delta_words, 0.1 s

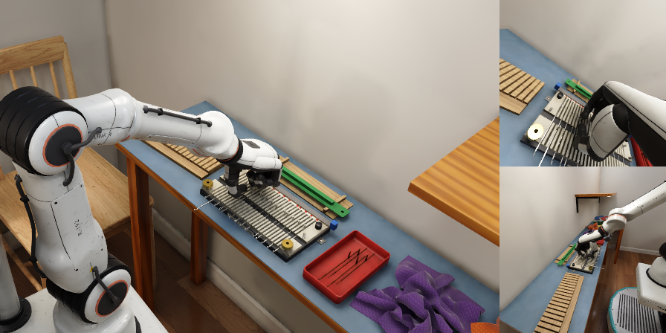R 72 896 1031, 7 100 6, 74 -9 67, 2, tips 24 49 155, 26 84 157, 9 61 105, -14 57 94, -30 56 85. Base. Camera 936, 5 62 78, 100 -8 0

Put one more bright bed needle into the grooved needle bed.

R left 37 down 1 away 9 tipaway 0 open 1t500500500i500500500m500500500r500500500l500499500 B500500500
